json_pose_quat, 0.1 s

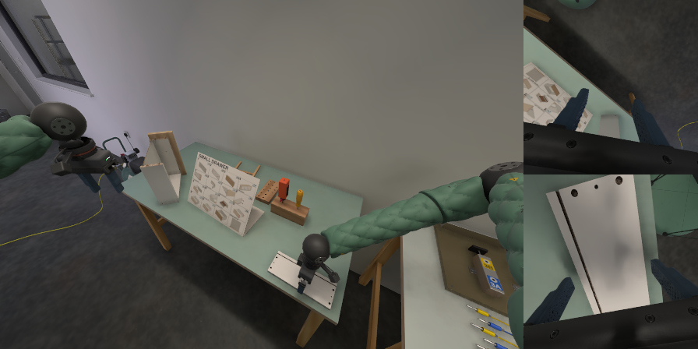R 465 -174 39, 0 0 -100, -85 53 0, 110. L 560 467 422, 0 0 -100, 0 100 0, 62. Base. Camera 148 2 802, 78 0 -62, 0 -100 0
{"right": {"position": [0.465, -0.174, 0.039], "rotation": [0.001, -0.485, 0.875, 0.001], "gripper": 0.110}, "left": {"position": [0.560, 0.467, 0.422], "rotation": [0.000, -0.002, -1.000, 0.000], "gripper": 0.062}, "base": [0.000, 0.000, 0.000]}

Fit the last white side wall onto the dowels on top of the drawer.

{"right": {"position": [0.465, -0.175, 0.035]}, "left": {"position": [0.560, 0.467, 0.423]}}
